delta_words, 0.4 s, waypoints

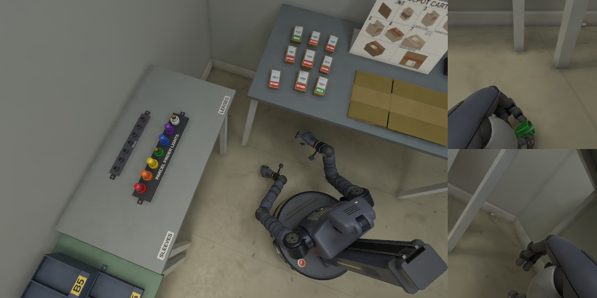R 513 1409 571, -22 93 31, -55 -38 75, 37, tips 15 21 124, 23 73 125, 7 73 125, -9 40 66, -21 39 59. L 335 1751 478, 6 80 59, 99 1 -12, 9, tips 15 -31 124, 15 -64 125, 6 -45 64, -10 -43 57, -22 -41 52. Base. Camera 1777, 0 94 34, 100 0 0

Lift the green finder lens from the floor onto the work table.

R right 0 close 1t499500500i500500500m500500500r500500500l501500500 L away 1 tipnear 15 tipleft 2 close 9t504462480i508539479m500500499r500500500l500499499 B500500500
